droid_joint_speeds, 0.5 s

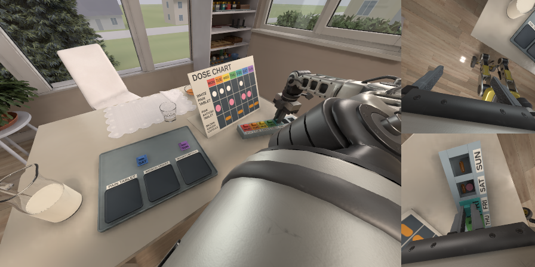R joints 111 112 -120 66 -93 77 -100, 152 -711 800, -1 0 -100, -83 56 0, 14. L joints 35 127 -3 129 136 -96 29, 220 341 1105, 0 -1 -100, 0 -100 1, 110. Torso joints 359. Base. Head -48 46. Camera 92 -55 1234, 47 -52 -71, -74 -67 0

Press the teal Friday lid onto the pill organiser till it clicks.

[-0.04, 0.07, 0.20, 0.12, -0.10, 0.12, 0.05, 0.77, 0.05, -0.02, -0.06, 0.01, -0.02, -0.01, -0.02, 0.00, 0.003, 0.000, 0.000, 0.002, 0.00, 0.00]
